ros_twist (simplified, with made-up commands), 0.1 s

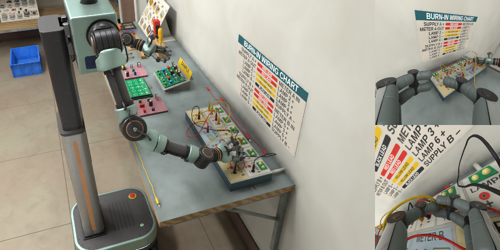R 578 -385 102, 90 33 -29, 7 -76 -64, 0, tips 0 -6 130, 12 6 132, -12 -1 129. L 422 147 324, 77 -54 -33, -58 -82 0, 18, tips 0 18 130, 12 -17 130, -12 -17 130. Base. Camera -94 -1556 1197, 27 76 -59, 94 -34 0

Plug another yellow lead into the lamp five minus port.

right_twist: {linear: {x: 0.025, y: -0.006, z: 0.006}, angular: {x: 0.00, y: 0.00, z: 0.00}}
right_gripper: {position: 0.000}
right_thumb: {thumb_x: 0.000, thumb_y: 0.000, thumb_z: 0.000}
right_index: {index_x: 0.000, index_y: 0.000, index_z: 0.000}
right_middle: {middle_x: 0.000, middle_y: 0.000, middle_z: 0.000}
left_twist: {linear: {x: 0.006, y: 0.000, z: -0.002}, angular: {x: 0.00, y: 0.00, z: 0.00}}
left_gripper: {position: 0.019}
left_thumb: {thumb_x: 0.000, thumb_y: 0.000, thumb_z: 0.000}
left_index: {index_x: 0.000, index_y: 0.000, index_z: 0.000}
left_middle: {middle_x: 0.000, middle_y: 0.000, middle_z: 0.000}
cmd_vel: {linear: {x: 0.000, y: 0.000}, angular: {z: 0.00}}
